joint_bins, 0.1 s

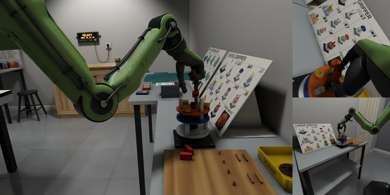R joints 24 6 108 -94 -3, 571 -213 186, 2 -14 -99, 100 0 2, 26, tips 15 16 124, 16 72 125, 6 43 74, -10 40 66. Torso joints 765. Base. Camera 53 -676 352, 56 78 -27, 80 -59 -5

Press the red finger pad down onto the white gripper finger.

130 128 129 125 128 64 128 128 128 128 128 128 128 128 128 128 128 128 128 128 128 128
